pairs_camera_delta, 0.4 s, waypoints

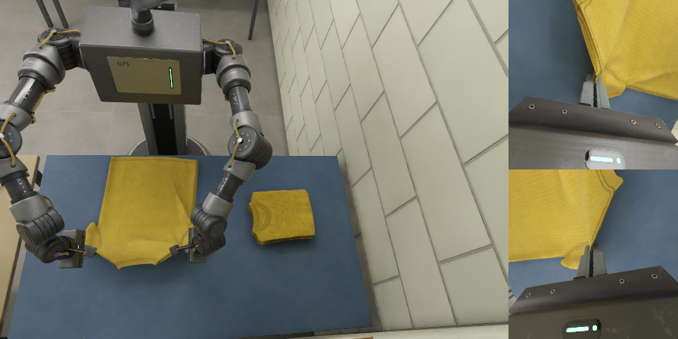R -530 267 1120, 15 30 94, 5 95 -31, 3. L -224 270 1172, -45 30 84, -5 -95 32, 3. Base. Camera 2075, 15 -45 -88

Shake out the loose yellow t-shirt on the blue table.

R: position x=+2 y=+22 z=-6 rotation rx=-2.4 ry=-0.9 rz=+0.0 grip=+3 | L: position x=+1 y=+21 z=-7 rotation rx=-2.2 ry=+0.8 rz=-0.8 grip=+2
